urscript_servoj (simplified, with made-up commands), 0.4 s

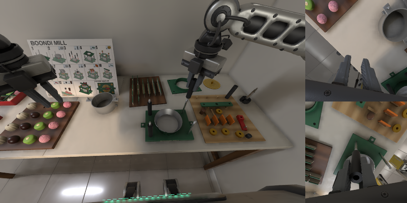R joints 97 46 -84 111 -82 98 -63, 405 -172 1043, 0 0 -100, -78 -63 0, 19. L joints 137 70 -123 124 -72 91 -96, 341 290 1061, 0 0 -100, 57 -82 0, 22. Torso joints 425. Base. Camera 118 -4 1295, 66 -4 -75, -6 -100 0
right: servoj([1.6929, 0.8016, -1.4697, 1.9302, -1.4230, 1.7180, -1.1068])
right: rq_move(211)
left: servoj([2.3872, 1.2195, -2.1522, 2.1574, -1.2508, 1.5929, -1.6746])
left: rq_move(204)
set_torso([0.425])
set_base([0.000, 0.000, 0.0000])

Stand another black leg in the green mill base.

right: servoj([1.6662, 0.8060, -1.4829, 1.9388, -1.4521, 1.6939, -1.1078])
right: rq_move(255)
set_base([0.000, 0.000, -0.0001])
